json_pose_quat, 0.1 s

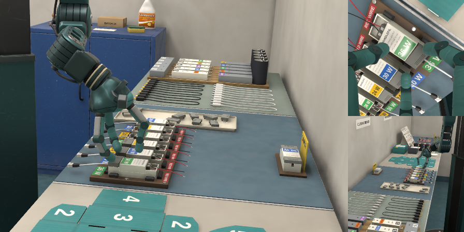R 47 -391 67, 19 -17 -97, -79 56 -26, 57, tips 0 -37 153, 32 18 153, -32 19 153. Base. Camera -401 -1351 462, 49 82 -28, 86 -50 5
{"arm": {"position": [0.047, -0.391, 0.067], "rotation": [0.047, -0.451, 0.883, -0.121], "gripper": 0.057, "thumb": [0.000, -0.037, 0.153], "index": [0.032, 0.018, 0.153], "middle": [-0.032, 0.019, 0.153]}, "base": [0.000, 0.000, 0.000]}

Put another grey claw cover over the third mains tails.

{"arm": {"position": [0.072, -0.368, 0.081], "rotation": [0.048, -0.490, 0.862, -0.119], "index": [0.033, 0.019, 0.153], "middle": [-0.032, 0.018, 0.152]}}
